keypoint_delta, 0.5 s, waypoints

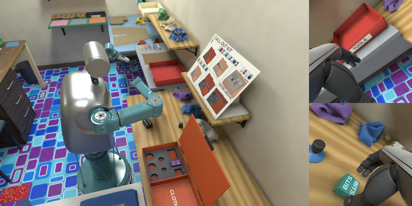R -8 956 1051, 0 100 -1, 99 0 -15, 57, tips 15 11 125, 21 83 125, 4 83 125. L -238 856 1378, 0 100 0, -94 0 -34, 96, tips 15 12 123, 21 -106 124, 4 -106 125. Base. Camera 1012, 0 66 75, 100 0 0

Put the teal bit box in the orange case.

R499526503495500502504500501t500500500i500500500m500500500 L500501500500499500500499500 B499500500
